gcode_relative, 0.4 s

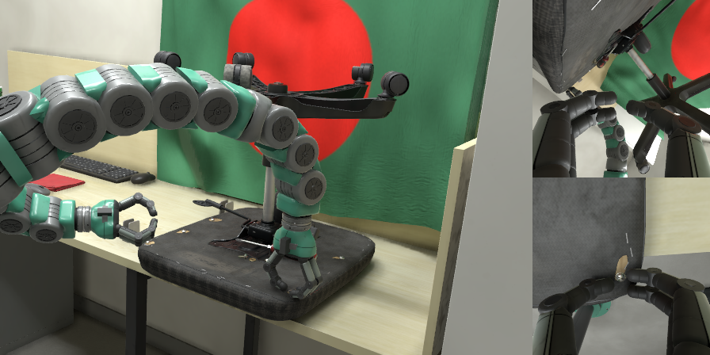R 646 -585 65, 0 0 -100, -21 -98 0, 15, tips 0 -17 129, 12 15 131, -12 14 131. L 680 -235 152, 58 -82 1, 58 42 70, 11, tips 0 15 130, 12 -13 131, -12 -14 131. Camera -406 -931 591, 90 36 -25, 39 -92 7

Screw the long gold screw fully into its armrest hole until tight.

T1 G91 G1 X2.2 Y-4.4 Z0.2 A-0.2 B-0.2 C49.2 S15.4
T2 G91 G1 X0.0 Y0.0 Z0.0 A0.0 B0.0 C0.0 S10.9
